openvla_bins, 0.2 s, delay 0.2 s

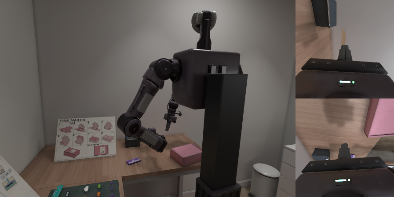R 157 252 1228, -25 97 2, 46 14 -88, 0. L 6 266 1170, -24 -1 97, -1 -100 -1, 0. Base. Camera 602, 2 -99 -15

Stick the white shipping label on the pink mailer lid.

129 128 128 128 128 128 0 161 133 118 128 121 127 6 128 128 128
